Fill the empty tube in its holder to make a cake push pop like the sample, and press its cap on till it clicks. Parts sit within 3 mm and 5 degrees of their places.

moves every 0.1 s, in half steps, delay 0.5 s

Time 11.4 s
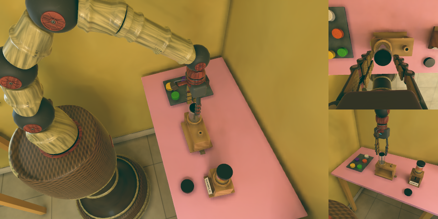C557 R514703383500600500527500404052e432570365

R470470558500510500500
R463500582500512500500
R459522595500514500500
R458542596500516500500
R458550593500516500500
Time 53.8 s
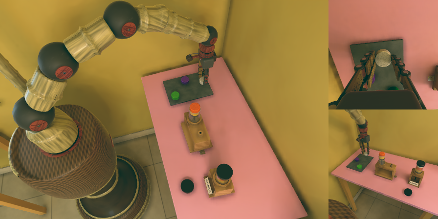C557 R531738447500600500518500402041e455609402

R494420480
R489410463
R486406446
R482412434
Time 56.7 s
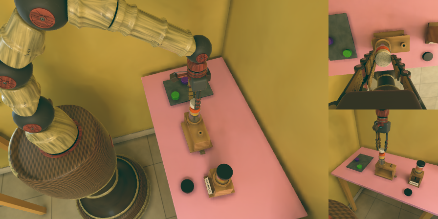C557 R515694383500600500518500402041e428568365

R500528500
R499528499
R497528497500500500511
R496518499
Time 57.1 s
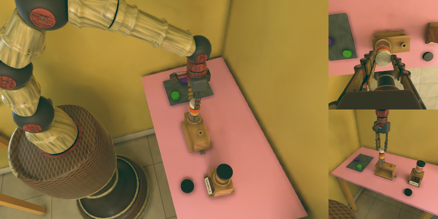C557 R514695383500600500518500402041e428568365

hold
hold
hold
hold
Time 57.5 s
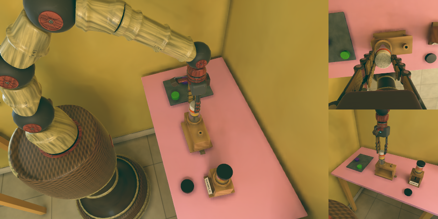C557 R514702383500600500518500402041e431571365

hold
hold
hold
hold
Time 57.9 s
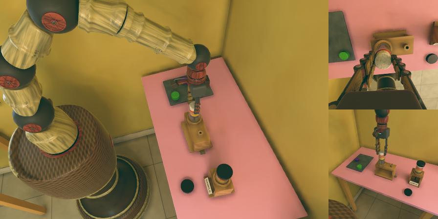C557 R514703383500600500518500402048e432571366

R499480499
R499462499
R499454507
R494460517
R493476533
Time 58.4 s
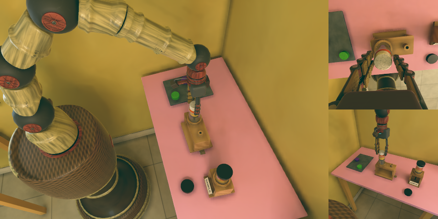C557 R514703383500600500518500402052e432571366

R491494540
R493512533
R496520516
R497524503
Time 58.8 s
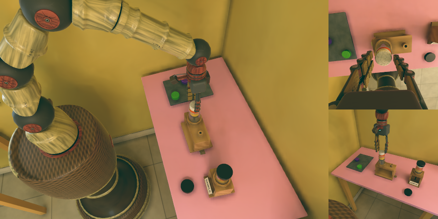C557 R514697384500600500518500402052e429569365

R497526497
R497526497
R497528497
R497528497
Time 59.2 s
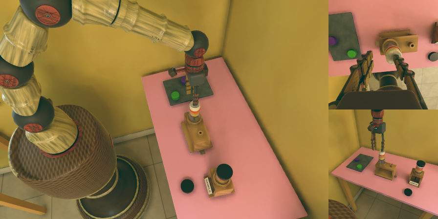C557 R513698391500600499518499402052e429569368

R497528497
R497526497
R496524499
R496516499
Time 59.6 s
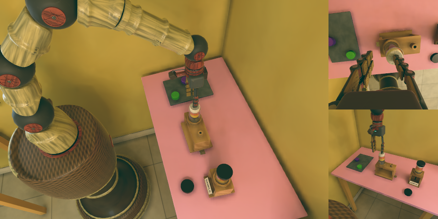C557 R513702391500600499518499402052e431571369

hold
R497504497
hold
R497498497503500500522
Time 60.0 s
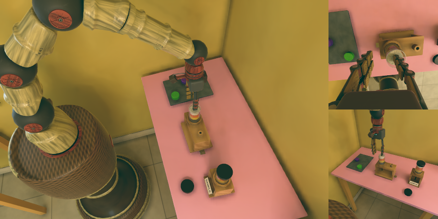C557 R513707391500600499518499402052e433573369

R499478499
R497456494
R496436482
R490432459500498500500
R489454429
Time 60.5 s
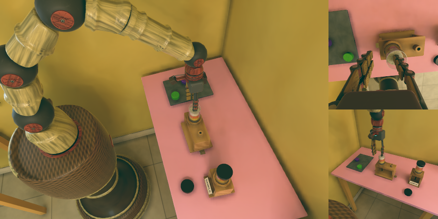C557 R513708391500600499518499402052e434573370

R486484404
R486512393
R486528393
R484540397499498501500
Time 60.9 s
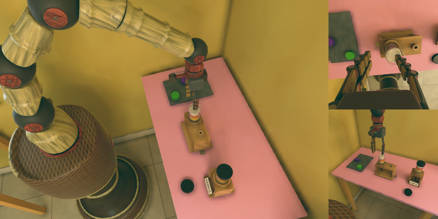C557 R513700389500600500518500402070e428568367

R484546400
R484550402
R484554405
R484558411499498499500
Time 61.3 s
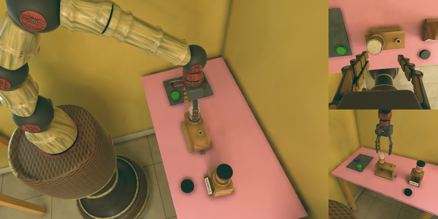C557 R511697373500600500519500402074e426566360

R486558418
R487548436
R492534458
R496514479
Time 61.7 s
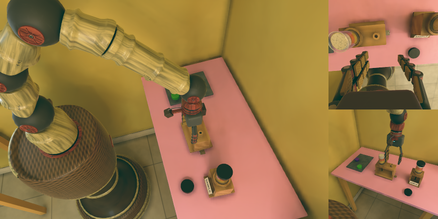C557 R508706352500600501520501402075e428569352

Re518502496
hold
R497498503
R497500497
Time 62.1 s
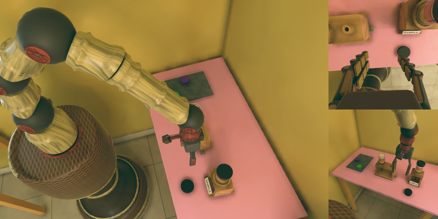C557 R506719334500600501521501402075e434574344

R494506483
R493518467
R490544453
R490568445
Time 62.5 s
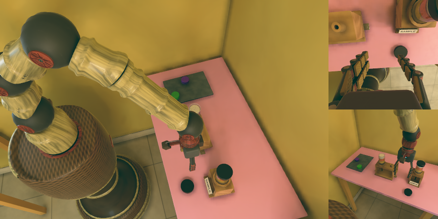C557 R506720332500600500521500402074e435574343

R489580443
R492574449
R490558459
R492538469
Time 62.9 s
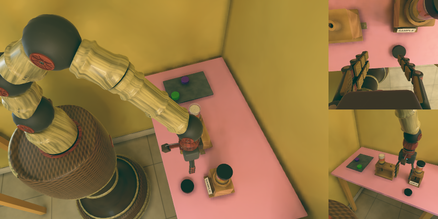C557 R505723329500600500521500402075e436575341

R494516483499498499500
R496502496
hold
hold
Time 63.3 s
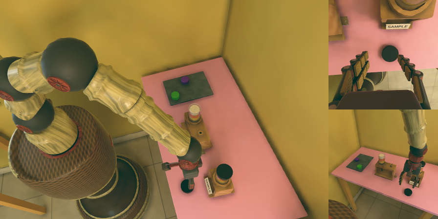C557 R504738318500600500521500402074e443584334

hold
hold
hold
R497498503
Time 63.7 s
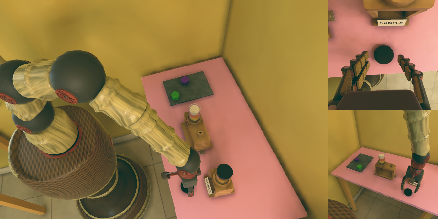C557 R503743313500600500522500402075e445588331

hold
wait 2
R499516499
R499534496500500500472
R497540497
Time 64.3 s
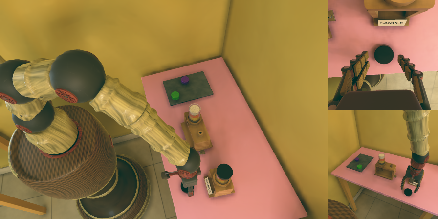C557 R503743314500600500522500402075e445588331

R500528497
R497514500
hold
hold
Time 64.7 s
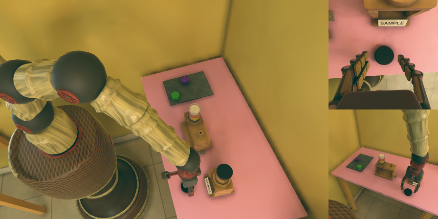C557 R503746314500600500522500402074e446589331

hold
hold
hold
R499496501
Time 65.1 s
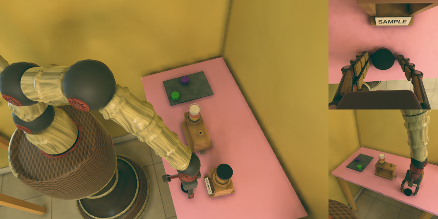C557 R503752313500600500522500402075e449594329

hold
hold
R497472503
R499444507
